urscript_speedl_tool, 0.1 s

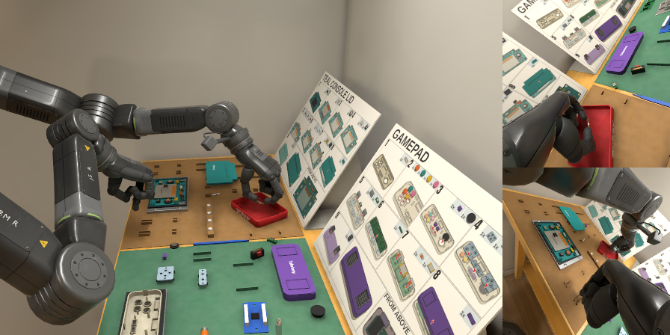R -256 473 865, 0 100 0, 83 0 56, 0, tips 21 44 80, 17 47 124, 6 43 74, -10 40 66, -22 38 60. L 20 506 935, 0 100 0, -92 0 40, 7, tips 17 -30 107, 18 -61 108, 7 -44 67, -10 -42 59, -22 -40 54. Base. Camera 538, 0 41 91, 100 1 0

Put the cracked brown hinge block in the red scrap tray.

speedl(in_tool([0.000, 0.000, 0.000, 0.00, 0.00, 0.00]), a=5) # right
rq_move(255) # right
set_thumb([0.000, 0.000, 0.000]) # right
set_index([0.000, 0.000, 0.000]) # right
set_middle([0.000, 0.000, 0.000]) # right
set_ring([0.000, 0.000, 0.000]) # right
set_little([0.000, 0.000, 0.000]) # right
speedl(in_tool([0.003, -0.003, 0.054, 0.00, 0.00, 0.00]), a=5) # left
rq_move(242) # left
set_thumb([0.000, 0.000, 0.000]) # left
set_index([0.000, 0.000, 0.000]) # left
set_middle([0.000, 0.000, 0.000]) # left
set_ring([0.000, 0.000, 0.000]) # left
set_little([0.000, 0.000, 0.000]) # left
set_base([0.000, 0.000, 0.00])
